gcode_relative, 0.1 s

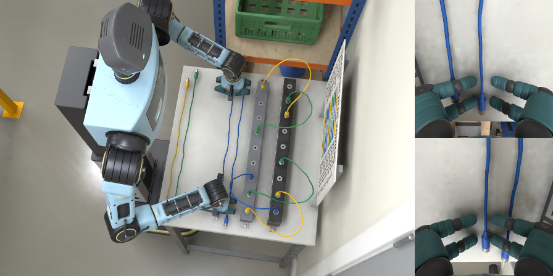R 304 -202 -8, 0 0 -100, 100 0 0, 18, tips 18 -17 108, 19 17 108, -19 17 109, -19 -17 108. L 300 252 -8, 0 0 -100, -100 -1 0, 18, tips 19 17 108, 19 -17 108, -19 -17 108, -19 16 108. Base. Camera 406 -585 1849, -9 32 -94, 99 14 -4

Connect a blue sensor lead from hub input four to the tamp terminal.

T1 G91 G1 X-0.5 Y0.0 Z0.2 A0.0 B0.0 C0.0 S10.5
T2 G91 G1 X-0.5 Y-0.1 Z0.2 A0.0 B0.0 C0.0 S10.9
